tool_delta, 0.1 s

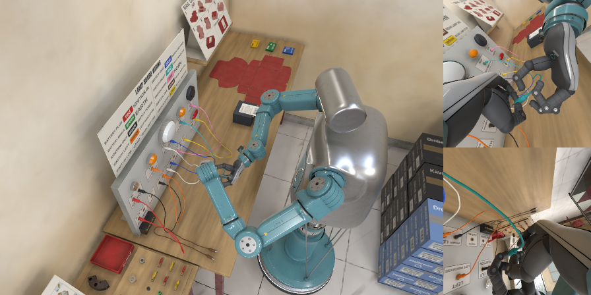R -34 1113 767, -98 -9 -16, 6 70 -71, 13, tips 17 27 106, 18 67 108, 6 43 74. L -52 1126 766, 0 100 0, 19 0 -98, 0, tips 18 -37 105, 19 -58 107, 6 -45 63. Base. Camera 1329, 0 77 64, 100 0 0

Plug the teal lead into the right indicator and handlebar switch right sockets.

R501502510501499500501t500500500i500500500m500500500 L500500500t501489495i502513491m500500500 B500500500
